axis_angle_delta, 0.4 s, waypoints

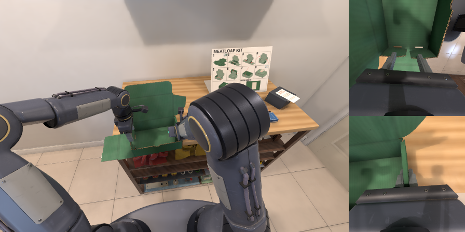R 488 -89 30, 59 3 -81, 4 -100 -1, 10. L 464 138 84, 1 0 -100, -100 0 -1, 58. Base. Head -8 47. Camera 49 -11 624, 67 -10 -73, -14 -99 0

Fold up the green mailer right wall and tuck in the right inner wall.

right position: 0.1 -0.1 -1.1; rotation: -0.26 -0.55 -0.80 1.3; gripper: 0.0
left position: -0.2 0.1 -0.4; rotation: -0.08 0.99 0.13 0.6; gripper: 5.8
base: 0.0 0.0 0.0
